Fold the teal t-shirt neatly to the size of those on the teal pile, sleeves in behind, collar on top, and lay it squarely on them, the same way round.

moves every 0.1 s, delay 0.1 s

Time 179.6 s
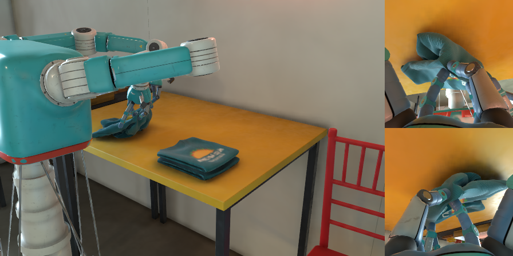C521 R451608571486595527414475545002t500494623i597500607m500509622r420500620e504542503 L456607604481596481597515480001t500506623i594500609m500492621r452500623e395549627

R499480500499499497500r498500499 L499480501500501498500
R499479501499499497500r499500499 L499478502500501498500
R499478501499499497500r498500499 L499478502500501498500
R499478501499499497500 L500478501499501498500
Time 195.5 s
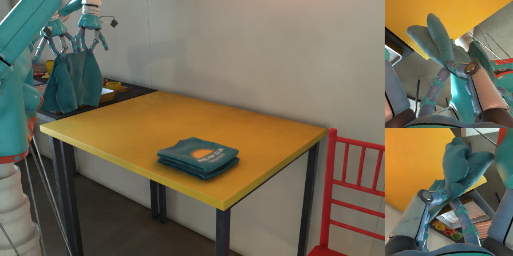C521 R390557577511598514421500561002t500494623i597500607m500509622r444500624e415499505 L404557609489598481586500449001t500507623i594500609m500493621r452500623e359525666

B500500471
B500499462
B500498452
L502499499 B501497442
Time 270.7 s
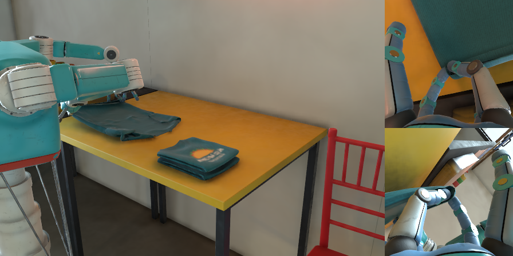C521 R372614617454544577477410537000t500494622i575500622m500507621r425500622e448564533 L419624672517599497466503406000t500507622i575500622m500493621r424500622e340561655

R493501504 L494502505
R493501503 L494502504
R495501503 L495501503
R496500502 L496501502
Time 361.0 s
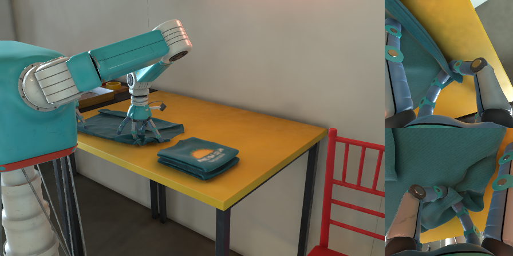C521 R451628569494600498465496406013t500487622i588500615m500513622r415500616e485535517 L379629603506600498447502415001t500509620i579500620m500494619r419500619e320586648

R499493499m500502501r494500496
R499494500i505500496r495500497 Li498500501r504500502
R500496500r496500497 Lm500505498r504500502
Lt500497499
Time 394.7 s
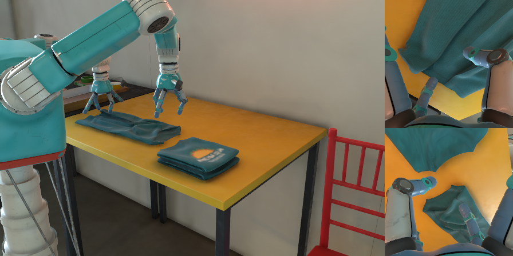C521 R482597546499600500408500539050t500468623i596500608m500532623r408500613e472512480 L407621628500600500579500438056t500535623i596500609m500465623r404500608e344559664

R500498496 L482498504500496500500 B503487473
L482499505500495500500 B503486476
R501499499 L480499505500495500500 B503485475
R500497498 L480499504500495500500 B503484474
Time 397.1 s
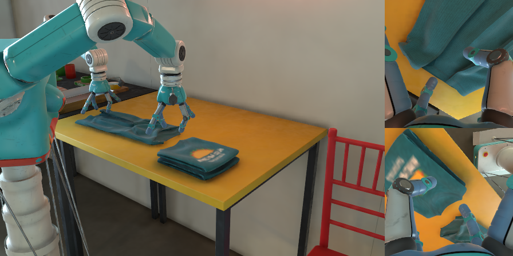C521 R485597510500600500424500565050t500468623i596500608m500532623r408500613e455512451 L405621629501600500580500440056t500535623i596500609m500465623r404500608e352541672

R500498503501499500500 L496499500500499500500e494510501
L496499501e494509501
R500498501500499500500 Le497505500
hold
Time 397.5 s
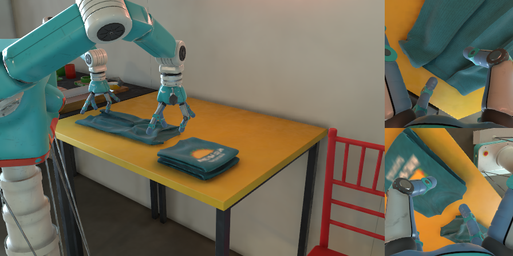C521 R485597511500600501423500564050t500468623i596500608m500532623r408500613e455512452 L403621629500600500580500440056t500535623i596500609m500465623r404500608e350544672

R499499501 L499499500
hold
hold
hold
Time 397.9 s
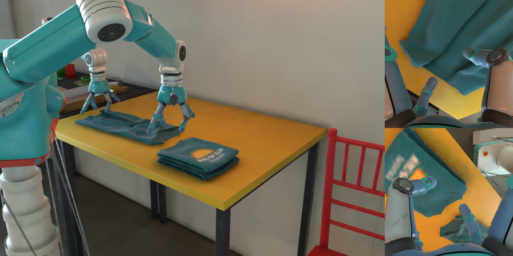C521 R485597511500600500423500564050t500468623i596500608m500532623r408500613e455512452 L403621629500600500580500440056t500535623i596500609m500465623r404500608e349544672

L499502499e499512501 B500500500
L499506499e496524503
L497509500e496523502
R499498501 L497510500500499500500e499512501
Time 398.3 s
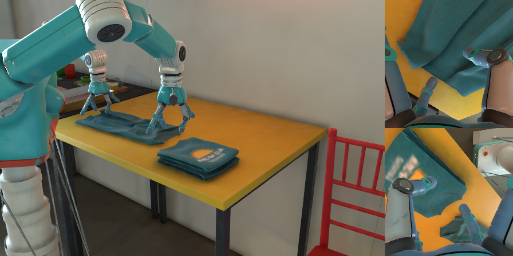C521 R485597511500600500423500564050t500468623i596500608m500532623r408500613e455513452 L403623629500600500580500440056t500535623i596500609m500465623r404500608e348551673

L498511499
L498511499
L498510499
L499507499
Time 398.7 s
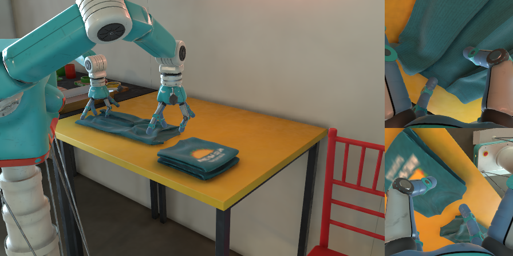C521 R485597511500600500423500564050t500468623i596500608m500532623r408500613e455512452 L402628629500600500581500441056t500535623i596500609m500465623r404500608e349555674

L499503499
hold
Lt500498500m500504500r501500501
Lt500494499i498500502m500509498r503500503
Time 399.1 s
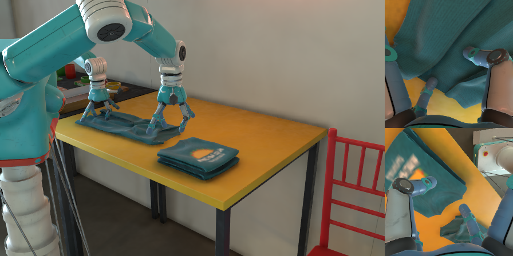C521 R485597511500600500423500564050t500468623i596500608m500532623r408500613e455512452 L403629629500600500581500441057t500535623i596500609m500465623r404500608e349555674

L499501500t500491498i495500504m500514496r505500504
Li494500505m500511497r505500504
L499501500t500496500i495500504m500505500r505500504
Lt500499501i495500504m500500502r505500504
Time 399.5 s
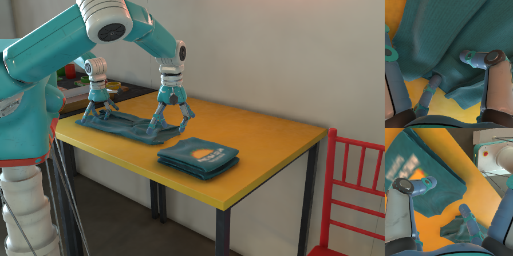C521 R485597511500600500423500564050t500468623i596500608m500532623r408500613e455512452 L403629629501600500581499441037t500527621i591500613m500477620r408500612e349556674

Li496500503m500498502r505500504
Li499500501r502500502
Lt500500501i502500498m500498501r499500499
Li503500497m500497501r496500497
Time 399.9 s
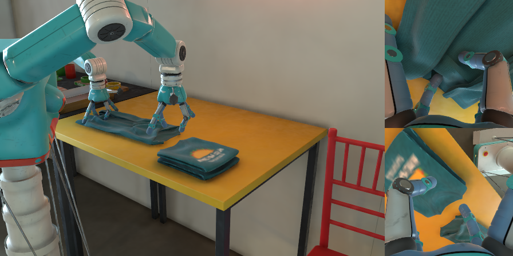C521 R485597511500600500423500564050t500468623i596500608m500532623r408500613e455512452 L403629628501600500581499441037t500527622i588500615m500477621r412500615e349556674

Lt500501501i504500497r495500496
Lt500497501i502500498m500502500r498500498
Lr498500498
Lt500497501i502500498m500502501r498500498
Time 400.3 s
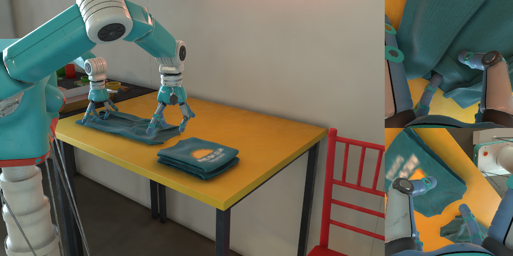C521 R485597511500600500423500564050t500468623i596500608m500532623r408500613e455512452 L403629628501600500581499441036t500526622i590500614m500476621r411500614e349555674

Lr498500498
Li503500498
Li503500498m500499501r498500498
Li502500498r498500498
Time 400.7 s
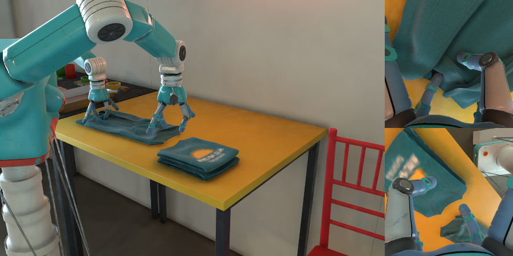C521 R485597511500600500423500564050t500468623i596500608m500532623r408500613e455512452 L403629628501600499581499441033t500525623i592500612m500478622r413500616e349555674

Li502500498
Li502500498r498500498
Li502500498
Lr498500498
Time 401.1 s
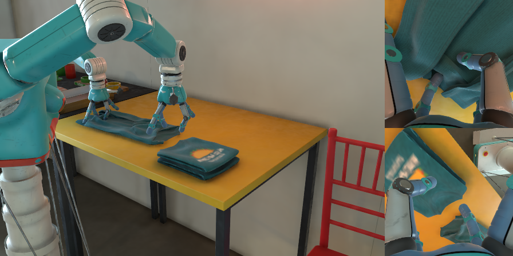C521 R485597511500600500423500564050t500468623i596500608m500532623r408500613e455512452 L403629628501600500581499441033t500524623i593500612m500478622r415500617e349555674

hold
Li502500498r498500498
Li502500498
Li502500498r498500499
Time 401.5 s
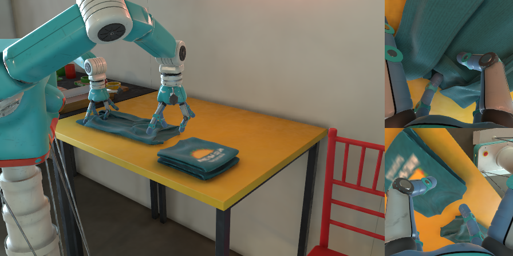C521 R485597511500600500423500564050t500468623i596500608m500532623r408500613e455512452 L403629628501600500581499441033t500524623i591500613m500478622r416500618e349555674

Li502500498
Lt500497501i502500498m500502500
Lt500496501i502500498
Li502500498r498500499
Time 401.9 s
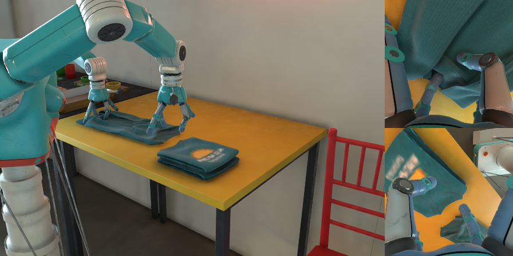C521 R485597511500600500423500564050t500468623i596500608m500532623r408500613e455512452 L403629628501600499581499441032t500523623i589500614m500478622r415500617e349555674

Lt500496500i502500498m500502500
Lt500496500i502500498m500502500r498500498
Lt500496500i502500498m500502500
Lt500496500i502500498m500502500
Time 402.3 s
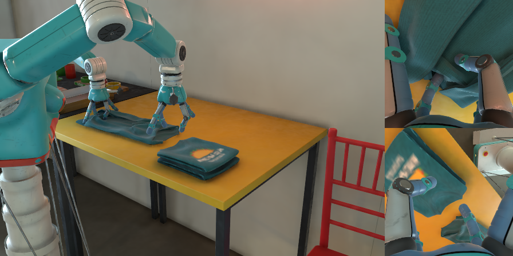C521 R485597511500600500423500564050t500468623i596500608m500532623r408500613e455512452 L403629628501600499581499441025t500519623i587500616m500480622r415500617e349555674

Lt500496500i502500498m500503500r498500498
Lt500496500i502500498
Lt500496500i502500498r498500499
Lt500496500m500503500
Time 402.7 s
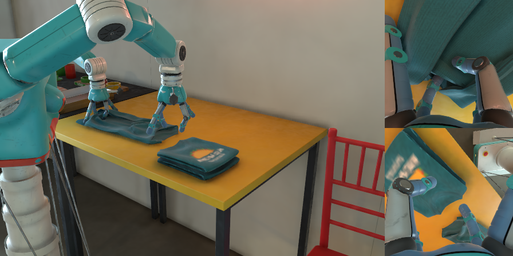C521 R485597511500600500423500564050t500468623i596500608m500532623r408500613e455512452 L403629628501600500581499441018t500514623i585500617m500483622r416500618e349555674

Lt500496500i502500498
Lt500496500
Lt500496500i502500499m500503500r498500499
Lt500496499
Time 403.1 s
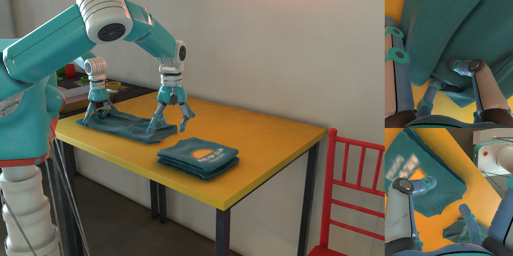C521 R485597511500600500423500564050t500468623i596500608m500532623r408500613e455512452 L403629628501600500581499441010t500509622i583500619m500485622r414500617e349555674

Lt500496499r498500498
Lm500503500
Li502500499
Lr498500498
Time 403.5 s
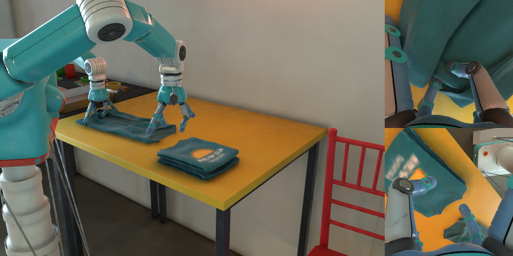C521 R485597511500600500423500564050t500468623i596500608m500532623r408500613e455512452 L402629629501600500581499441005t500505622i585500617m500487622r415500618e349556674

Li502500498m500503500
Lr498500499
hold
Lt500497498i502500498m500504498
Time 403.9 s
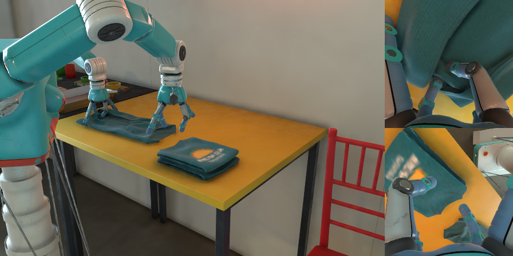C521 R485597511500600500423500564050t500468623i596500608m500532623r408500613e455512452 L402629629500600500581500441003t500505622i587500616m500488622r416500618e349556674

Li503500497
Li504500497r498500499
Lt500497499i505500496
L500501500i505500496r498500498
